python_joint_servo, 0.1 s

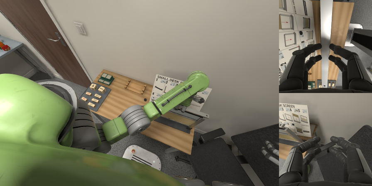R joints 72 -25 84 51 95 -125 60, 386 -521 1102, 74 20 -64, 26 -97 -1, 25, tips 19 -21 146, 18 21 146, -18 20 147, -18 -21 146. L joints -37 -1 76 34 54 -140 93, 456 -88 1048, 1 0 -100, -100 -3 -1, 18, tips 19 16 145, 18 -17 145, -18 -17 145, -18 16 145. Torso joints 824. Base. Camera 96 25 1656, 49 21 -85, 40 -92 0
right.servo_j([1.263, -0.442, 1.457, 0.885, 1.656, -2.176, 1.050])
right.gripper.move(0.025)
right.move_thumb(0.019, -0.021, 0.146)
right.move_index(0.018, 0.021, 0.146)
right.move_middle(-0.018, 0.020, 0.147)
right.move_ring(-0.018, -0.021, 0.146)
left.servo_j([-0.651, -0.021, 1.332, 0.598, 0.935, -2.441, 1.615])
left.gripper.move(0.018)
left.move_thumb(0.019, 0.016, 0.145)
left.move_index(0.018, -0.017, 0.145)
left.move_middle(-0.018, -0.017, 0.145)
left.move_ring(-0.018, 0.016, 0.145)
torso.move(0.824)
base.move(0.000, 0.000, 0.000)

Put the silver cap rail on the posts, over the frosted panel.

right.gripper.move(0.026)
right.move_thumb(0.019, -0.020, 0.146)
right.move_index(0.018, 0.020, 0.147)
right.move_ring(-0.018, -0.020, 0.146)
left.servo_j([-0.649, -0.029, 1.320, 0.612, 0.926, -2.420, 1.602])
left.gripper.move(0.003)
left.move_thumb(0.019, -0.005, 0.135)
left.move_index(0.018, 0.013, 0.130)
left.move_middle(-0.018, 0.013, 0.130)
left.move_ring(-0.018, -0.014, 0.129)
